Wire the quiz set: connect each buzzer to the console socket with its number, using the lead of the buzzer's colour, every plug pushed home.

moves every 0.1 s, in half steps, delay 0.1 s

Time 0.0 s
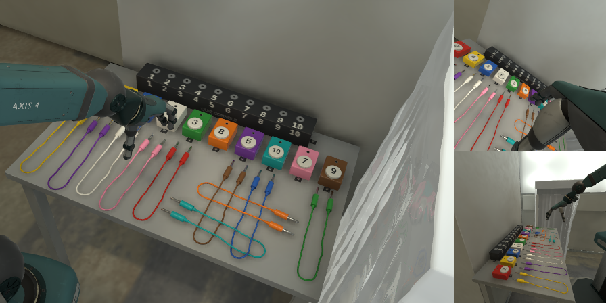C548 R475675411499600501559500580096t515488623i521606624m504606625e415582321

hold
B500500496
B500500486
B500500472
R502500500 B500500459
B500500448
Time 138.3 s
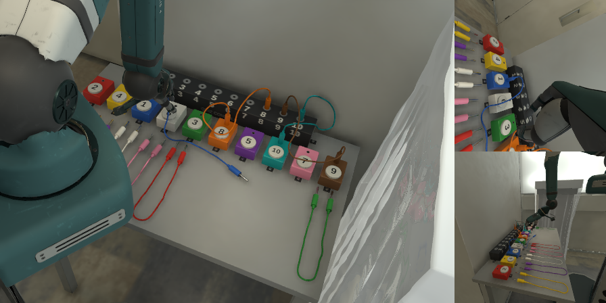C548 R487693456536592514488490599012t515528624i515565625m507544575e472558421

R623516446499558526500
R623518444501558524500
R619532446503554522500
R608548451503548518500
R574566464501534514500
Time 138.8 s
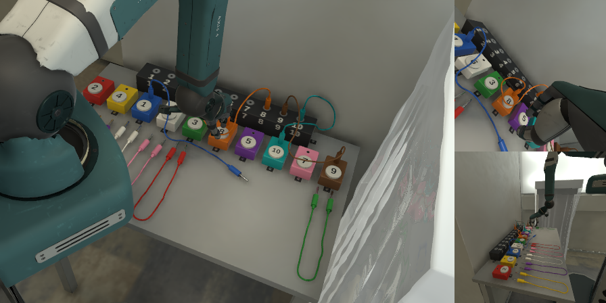C548 R517700442516599500541493591012t515528624i515565625m507544575e496560411

R541578478501522510500
R519572489
R508552496
R502528498
hold
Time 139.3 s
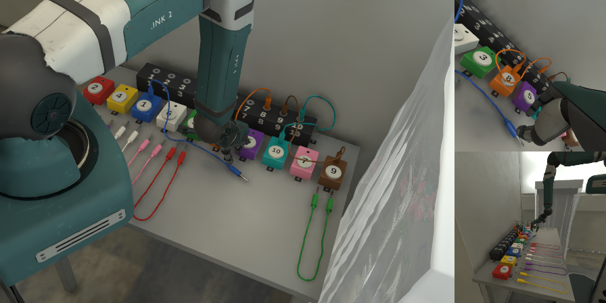C548 R524717438510600499554496584012t515528624i515565625m507544575e504577409

hold
hold
R504518500502502500500
R508538500
R508548500
R506550500500502500500
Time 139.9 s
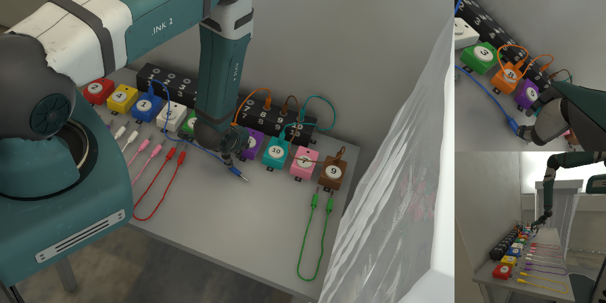C548 R525721438510599500554495584012t515528624i515565625m507544575e505582409

R502542500
R502530500
R500516500
hold
hold
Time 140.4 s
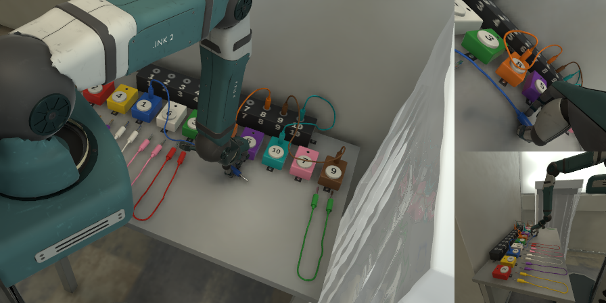C548 R526730438510600500555495583011t515528624i515565625m507544575e505591409

hold
R498504500495484488500t500501500i500498500
R496504500489468477500t501506499i501493499m500500498
R494504500487462471500t500512497i502488497m500500497
R494504500489462471500t500515495i502486495m500500497
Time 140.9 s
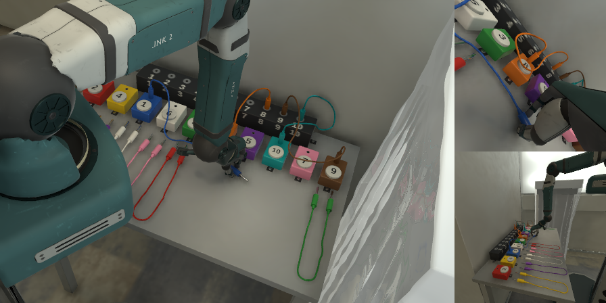C548 R526730438521598497541494591007t516531624i516561625m507544574e505591409

R494504500491466470500t500510497i501491497m500500497
R494504500492468468500t501508498m500500497
R494504498494470468500m500500497
R494504498496472468500i501492498m500500497
R494504498496474468500t501507498i501493498m500500497
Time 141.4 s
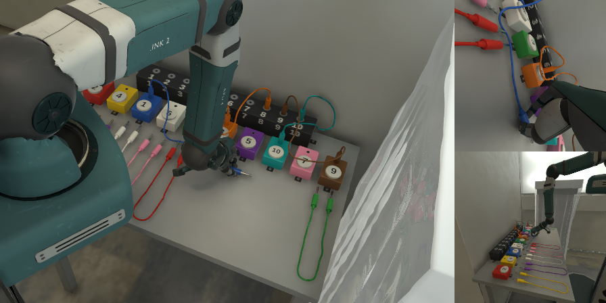C548 R526730438548588500511494599003t515534623i516560624m507544569e502595411

R494506496498476468500t501505499i501494499m500500497
R494508496500480468500t501503500i501496499m500500497
R496508496501482472500t501502500i501497499m500500497
R496508498501490482500t501500500i500498499
Rt501498500i500499499m500500501
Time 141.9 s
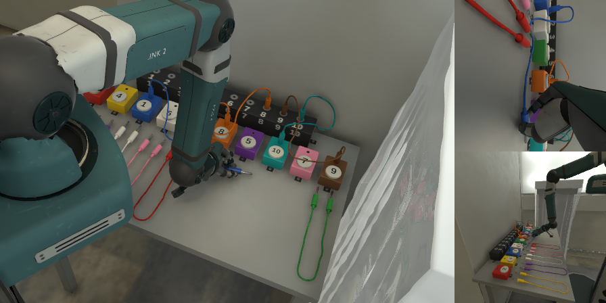C548 R525731438569572511490494599003t515535623i516561625m507544564e500603411

R500504500500498498500i500499500m500500503
Ri500498500
Rt502502500i501494498
Rt501503500m499500500
Rt500501500i500498500m500500499
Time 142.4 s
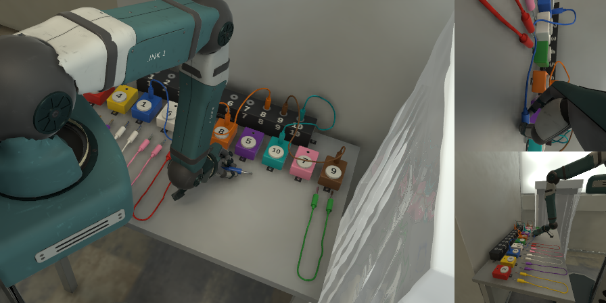C548 R525731438570570512489494599004t515534623i516561625m507544567e500605411

Rt500499500i500502501
hold
R500502500t501500500
Rt501500500
hold
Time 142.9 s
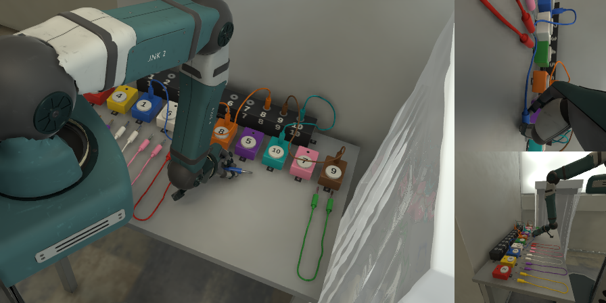C548 R525731438570570512489494599004t514534623i516563625m507544566e500605411

hold
Rt502501500i501495498m499499508
Rt502507499i501489497m499499505
Rt502512497i502484495m500500501
Ri502486496m500500497
Rt503513496m500500497
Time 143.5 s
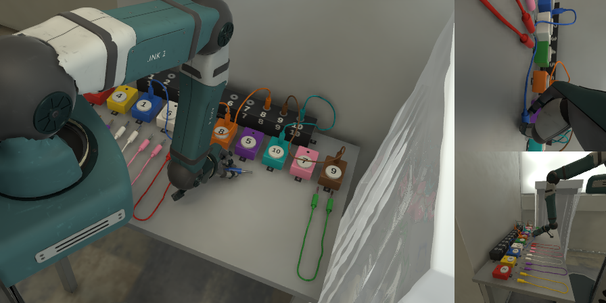C548 R525731438570570512489494599002t514535623i516560625m506543570e500605411

Rm500500497
Rm500500497
Rm500500497
hold
R500490502m500501498
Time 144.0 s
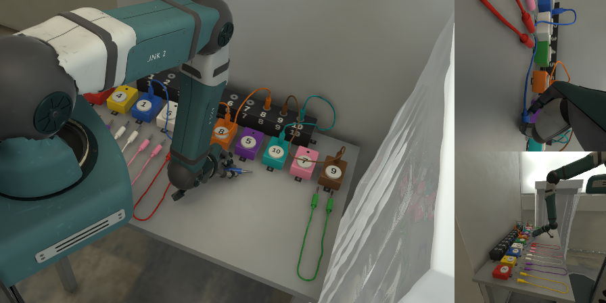C548 R525731438570570512489494599002t514535623i516560625m506543565e500605411

R500468502
R498440502502504504500t502514495i502486495
R498414502508508510500
R487400511515510517500
R465398524519510523500
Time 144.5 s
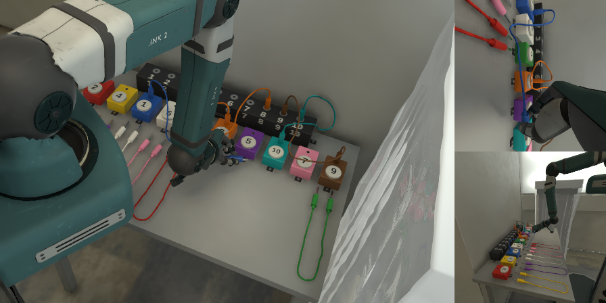C548 R524717439567573512493490599002t514535623i516560625m507544564e501593412

R442412537521508529500
R420434550524504533500
R409456559526504537500
R405468563526504541500
R403472563524504545500
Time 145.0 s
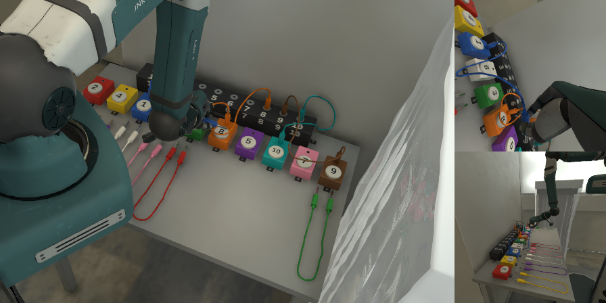C548 R504698451543586526506469595002t514535623i516560625m507544564e490573418

R401472563524506547500
R401472565522506549500
R401474565521508553500
R401474565519508553500
R403474567517506551500
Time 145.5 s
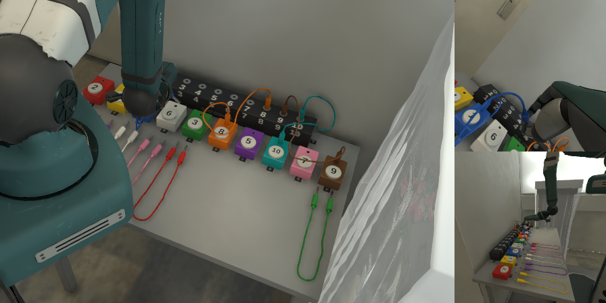C548 R477691469504590543529458586002t514535623i516560625m507544564e473568424

R416478578515508551500
R437482593513512551500
R469486608510516548500
R508492614510520544500
R534506612508522540500
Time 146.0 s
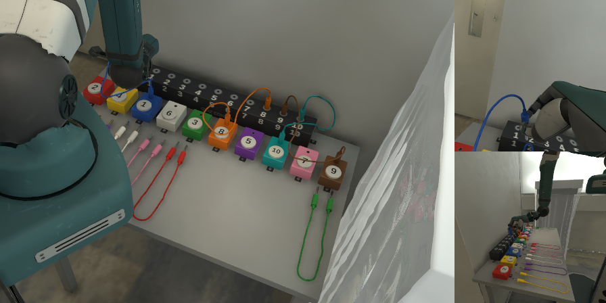C548 R460686494470578554556468577002t514535623i516560625m507544564e461568426

R545524608508522534500
R544542588505518526500
R535562556505512516500
R523568529502506506500
R517560511
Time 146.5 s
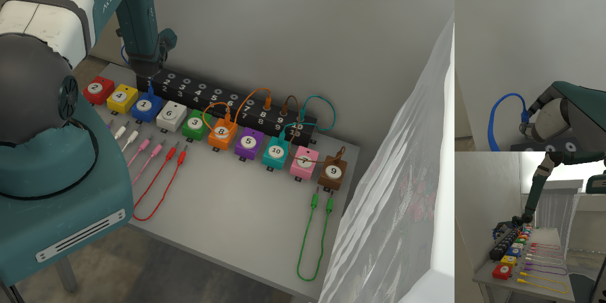C548 R467696517461567563573481565002t514535623i516560625m507544564e463586427

R510540501t502515495i502487496m500501499
hold
R506504498
hold
hold
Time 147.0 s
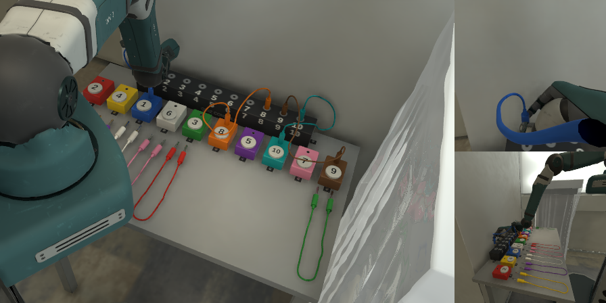C548 R469703518462567564574481565002t514536623i516560625m507545563e464596427

hold
R500504500494502506500
R498508500489504513500
R498510500490504508500
R500512500
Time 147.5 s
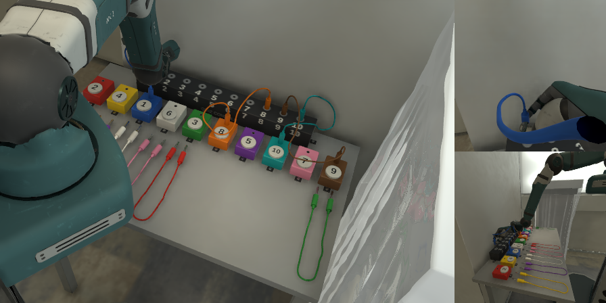C548 R469704518459568561576488564002t514536623i516560625m507545563e464596427

R502512500
R502512500
hold
hold
hold
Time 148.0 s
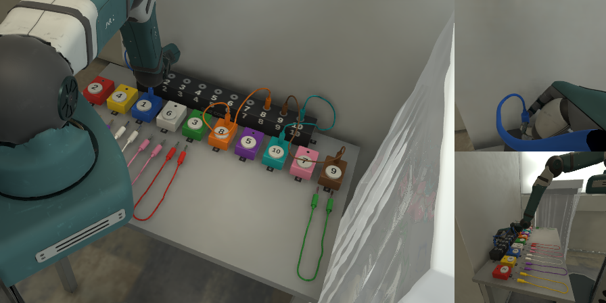C548 R469707518459569560576489564002t513536623i516560625m507545563e464598426

R500502500t505520492i504480492
R500504500t505521491i504479491
R500508498t505523491i504478491
R500510498i502478491
R500512500
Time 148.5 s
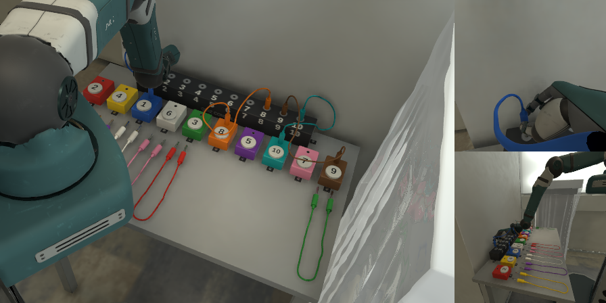C548 R469708518459569560576489564000t515537623i525559626m507545563e464599426

R500512504i494478490
hold
hold
hold
R500508500t505521491
